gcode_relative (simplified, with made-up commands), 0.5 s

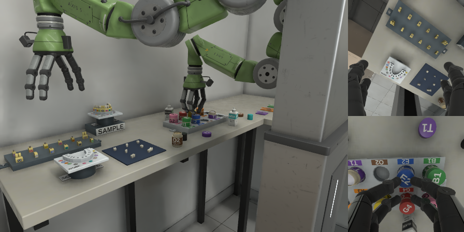R 376 -165 74, 2 0 -100, 0 100 0, 14, tips 19 -15 147, 18 15 147, -18 16 147, -18 -17 146. L 403 352 207, -1 0 -100, 52 -85 0, 126, tips 18 74 147, 18 -74 147, -18 -74 147, -18 74 147. Base. Camera -251 579 304, 68 -69 -26, -71 -71 1

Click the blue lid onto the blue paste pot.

T1 G91 G1 X0.4 Y0.1 Z-19.1 A0.0 B0.0 C0.0 S13.1
T1 M100 (thumb) -1.0 0.5 -0.2
T1 M100 (index) 0.0 0.4 -0.1
T1 M100 (middle) 0.0 -1.3 -0.1
T1 M100 (ring) 0.0 1.1 -0.1
T2 G91 G1 X-1.3 Y0.3 Z0.4
